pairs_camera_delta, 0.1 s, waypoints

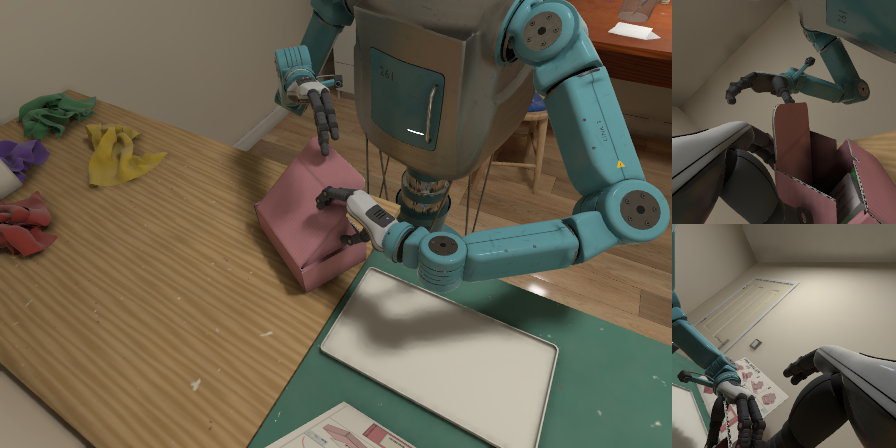R -15 -145 686, 24 97 -2, 11 -5 -99, 96, tips 15 -10 123, 21 104 125, 4 104 125. L 1 -6 715, -58 18 79, 47 87 15, 60, tips 14 -9 124, 21 -85 125, 4 -85 125. Base. Camera 664, -6 -66 -75

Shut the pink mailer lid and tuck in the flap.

R: position x=+10 y=+7 z=+2 rotation rx=+0.0 ry=-0.8 rz=-1.0 thumb thumb_x=+0 thumb_y=+0 thumb_z=+0 index index_x=+0 index_y=+0 index_z=+0 middle middle_x=+0 middle_y=+0 middle_z=+0 | L: position x=-5 y=+2 z=-5 rotation rx=-1.1 ry=+2.0 rz=-0.5 grip=+2 thumb thumb_x=+1 thumb_y=+1 thumb_z=+1 index index_x=+1 index_y=-1 index_z=+0 middle middle_x=+0 middle_y=-2 middle_z=+0 | base forward=+0 left=-1 turn_left=+0.0
